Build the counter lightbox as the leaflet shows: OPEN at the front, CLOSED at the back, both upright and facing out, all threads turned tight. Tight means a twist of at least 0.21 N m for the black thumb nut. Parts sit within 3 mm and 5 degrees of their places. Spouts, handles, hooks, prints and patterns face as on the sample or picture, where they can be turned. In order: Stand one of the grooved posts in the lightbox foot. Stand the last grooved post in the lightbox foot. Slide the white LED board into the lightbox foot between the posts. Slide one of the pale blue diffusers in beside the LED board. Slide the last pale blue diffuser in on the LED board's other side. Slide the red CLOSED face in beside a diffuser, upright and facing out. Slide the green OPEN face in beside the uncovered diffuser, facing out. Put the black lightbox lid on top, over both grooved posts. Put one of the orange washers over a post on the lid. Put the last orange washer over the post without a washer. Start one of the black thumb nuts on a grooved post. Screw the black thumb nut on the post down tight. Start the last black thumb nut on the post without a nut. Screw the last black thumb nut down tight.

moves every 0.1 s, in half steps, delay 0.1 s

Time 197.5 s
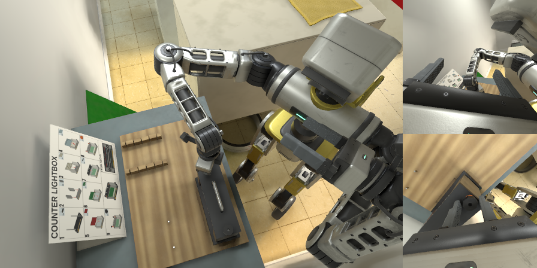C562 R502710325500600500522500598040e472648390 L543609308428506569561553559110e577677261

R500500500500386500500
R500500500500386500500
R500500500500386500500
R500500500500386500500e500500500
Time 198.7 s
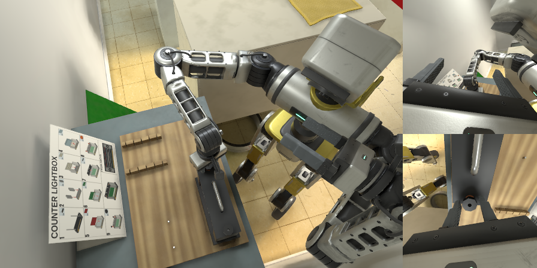C562 R502710325500600500424500435040e471652390 L543609308428506569561553559110e577677261

R500500500500386500500
R500500500502386501500e499502497
R500500500502386501500
R500502500500386500500
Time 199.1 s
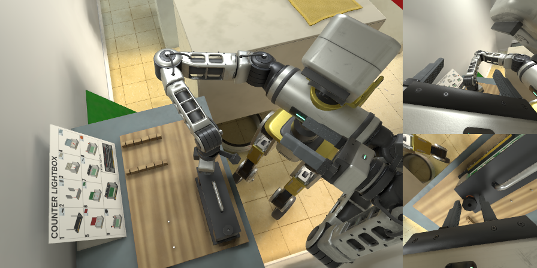C562 R502710325500600500498500400040e471653390 L543609308428506569561553559110e577677261

R500502500501386498500e499504502
R500500500501386498500
R500500500500386500500
R500500500500386500500
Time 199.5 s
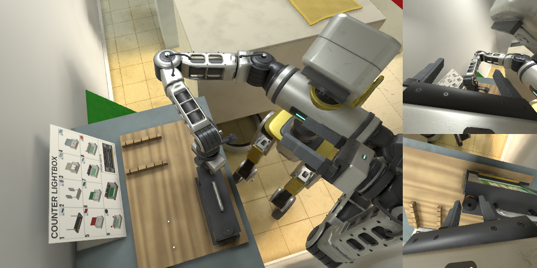C562 R502710325500600500573500431040e471654390 L543609308428506569561553559110e577677261

R500500500500392500500e500500500
R500500500500420500500
R500500500500454500500
R500500500500480500500
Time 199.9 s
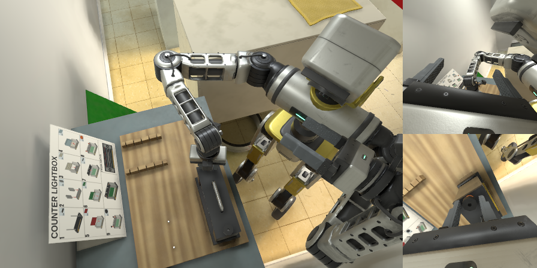C562 R502710325500600500600500498040e471655390 L543609308428506569561553559110e577677261

hold
hold
R500500500500500500460
hold
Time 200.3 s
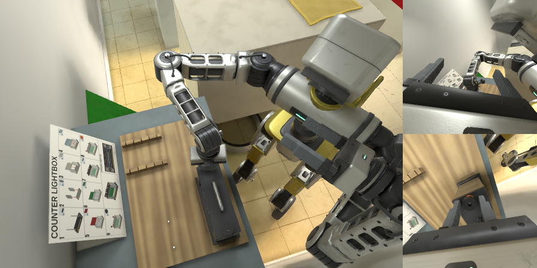C562 R502710325500600500600500507040e471655390 L543609308428506569561553559110e577677261

hold
hold
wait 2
R500500500500548500500
R500500500500594500500
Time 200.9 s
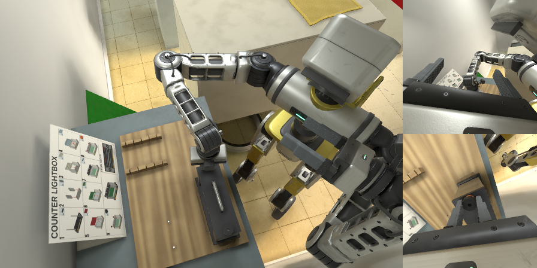C562 R502710325500600500600500507028e471655390 L543609308428506569561553559110e577677261

R500500500500612500500e500494500
R500500500500614500500
R502500501500614500500
R502500501500614500500e503490499
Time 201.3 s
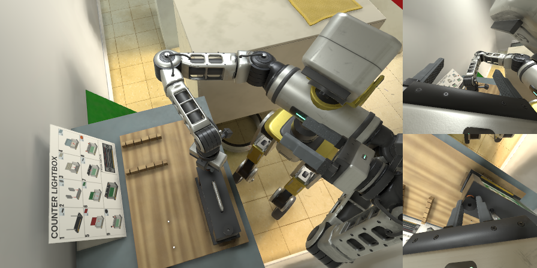C562 R502710325500600500578500437028e471654390 L543609308428506569561553559110e577677261

R502500501500614500500
R503500499500614500500
R503500499500614500500
R503500499500614500500
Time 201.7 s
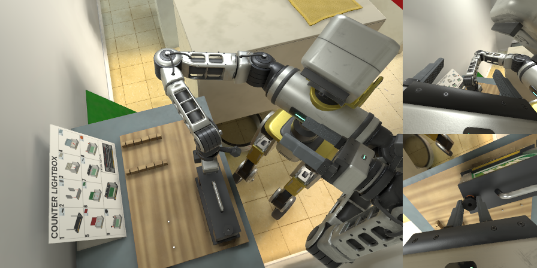C562 R502710326500600500506500400028e471653390 L543609308428506569561553559110e577677261

R503500499500614500500e501492498
R503500499500614500500
R501500498500614500500
R501500498500614500500
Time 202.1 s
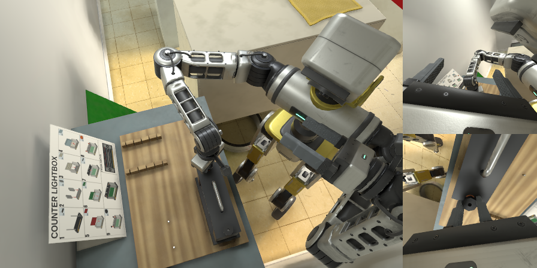C562 R502710326500600500430500429028e471652391 L543609308428506569561553559110e577677261

R502500496500614500500e502492494
R502500496500614500500
R502500496500614500500
R499500497500614500500e503488497
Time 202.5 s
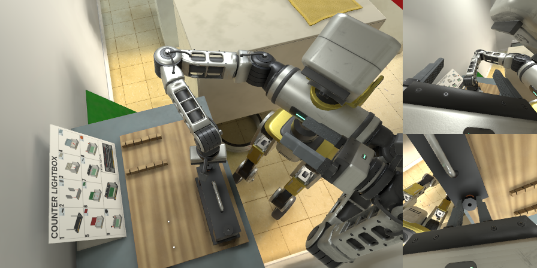C562 R502710326500600500400500504028e471651391 L543609308428506569561553559110e577677261

R499500497500614500500
R499500497502614501500
R499500497502614501500
R499500497501614503500
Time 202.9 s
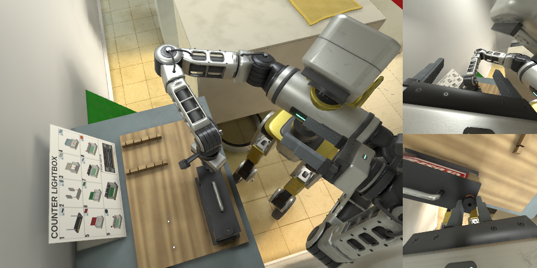C562 R502710326500600500436500577028e471650391 L543609308428506569561553559110e577677261

R499500497501614503500
R499500497502614501500e501488498
R498500499500614500500
R498500499500608500500
